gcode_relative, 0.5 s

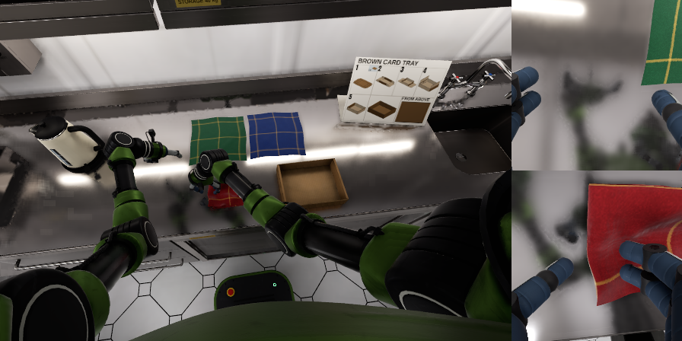R 516 129 47, 0 -5 -100, -4 -100 5, 40, tips 0 -29 145, 12 28 146, -12 28 147. L 669 292 102, 37 -1 -93, -3 -100 0, 99, tips 0 59 146, 12 -58 147, -12 -58 147. Base. Camera 100 -8 928, 48 -7 -88, -15 -99 0

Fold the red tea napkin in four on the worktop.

T1 G91 G1 X0.7 Y-0.8 Z-17.7 A-0.1 B0.1 C0.5 S40.7
T2 G91 G1 X0.0 Y0.0 Z0.0 A0.0 B0.0 C0.0 S99.6
